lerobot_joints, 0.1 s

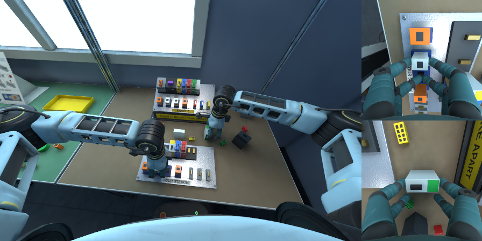R joints 75 50 -87 108 -101 86 -111, 445 -184 45, 0 0 -100, 98 -18 0, 51, tips 18 -32 131, 19 35 131, -19 33 131, -19 -33 131. L joints 84 33 -99 131 -99 84 88, 288 62 57, -4 1 -100, 98 -17 -5, 26, tips 19 18 131, 19 -24 132, -19 -7 127, -19 8 127. Torso joints 656. Base. Camera 129 -6 549, 62 -4 -78, -7 -100 0
{"right_j1.pos": 75.4, "right_j2.pos": 49.9, "right_j3.pos": -86.6, "right_j4.pos": 108.4, "right_j5.pos": -101.3, "right_j6.pos": 85.7, "right_j7.pos": -110.8, "right_grip.pos": 46, "right_thumb_x.pos": 18.4, "right_thumb_y.pos": -32.3, "right_thumb_z.pos": 131.0, "right_index_x.pos": 18.6, "right_index_y.pos": 35.1, "right_index_z.pos": 131.5, "right_middle_x.pos": -18.6, "right_middle_y.pos": 32.8, "right_middle_z.pos": 131.3, "right_ring_x.pos": -18.6, "right_ring_y.pos": -32.7, "right_ring_z.pos": 131.3, "left_j1.pos": 84.2, "left_j2.pos": 33.2, "left_j3.pos": -99.0, "left_j4.pos": 130.9, "left_j5.pos": -99.2, "left_j6.pos": 84.2, "left_j7.pos": 88.4, "left_grip.pos": 23, "left_thumb_x.pos": 18.7, "left_thumb_y.pos": 18.3, "left_thumb_z.pos": 130.6, "left_index_x.pos": 18.6, "left_index_y.pos": -23.8, "left_index_z.pos": 131.8, "left_middle_x.pos": -18.6, "left_middle_y.pos": -6.8, "left_middle_z.pos": 126.6, "left_ring_x.pos": -18.6, "left_ring_y.pos": 7.6, "left_ring_z.pos": 126.8, "t1.pos": 655.7, "forward.pos": 0.0, "left.pos": 0.0, "turn_left.pos": 0.0}

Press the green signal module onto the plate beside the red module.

{"right_j1.pos": 75.8, "right_j2.pos": 50.0, "right_j3.pos": -86.3, "right_j4.pos": 108.6, "right_j5.pos": -100.9, "right_j6.pos": 86.2, "right_j7.pos": -110.7, "right_grip.pos": 33, "right_thumb_x.pos": 18.4, "right_thumb_y.pos": -28.2, "right_thumb_z.pos": 130.0, "right_index_x.pos": 18.6, "right_index_y.pos": 27.1, "right_index_z.pos": 129.5, "right_middle_x.pos": -18.6, "right_middle_y.pos": 20.1, "right_middle_z.pos": 129.8, "right_ring_x.pos": -18.6, "right_ring_y.pos": -19.6, "right_ring_z.pos": 129.9, "left_j1.pos": 85.0, "left_j2.pos": 33.3, "left_j3.pos": -98.0, "left_j4.pos": 131.2, "left_j5.pos": -97.8, "left_j6.pos": 84.9, "left_j7.pos": 88.6, "left_grip.pos": 40, "left_thumb_x.pos": 18.7, "left_thumb_y.pos": 31.3, "left_thumb_z.pos": 130.6, "left_index_x.pos": 18.6, "left_index_y.pos": -34.3, "left_index_z.pos": 130.8, "left_middle_x.pos": -18.6, "left_middle_y.pos": -23.3, "left_middle_z.pos": 129.1, "left_ring_x.pos": -18.6, "left_ring_y.pos": 24.1, "left_ring_z.pos": 129.3, "t1.pos": 655.7, "forward.pos": 0.1, "left.pos": 0.1, "turn_left.pos": 0.0}
